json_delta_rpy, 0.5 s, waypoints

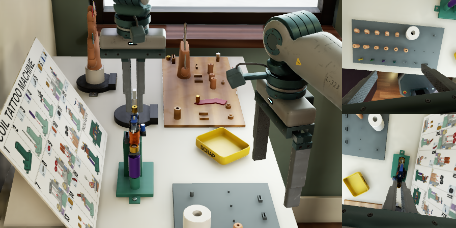R 713 -113 173, 0 0 -100, 97 -23 0, 12. L 527 196 178, 0 0 -100, 0 -100 0, 128. Base. Camera 914 925 767, -23 -83 -50, -97 25 1

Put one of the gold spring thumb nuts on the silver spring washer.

{"right": {"position": {"x": 0.4, "y": 0.1, "z": -0.4}, "rotation": {"roll": -0.1, "pitch": 0.2, "yaw": -2.0}, "grip": 0.07}, "left": {"position": {"x": 0.5, "y": -0.1, "z": -0.4}}, "base": {"forward": -0.3, "left": -0.4, "turn_left": 0.0}}
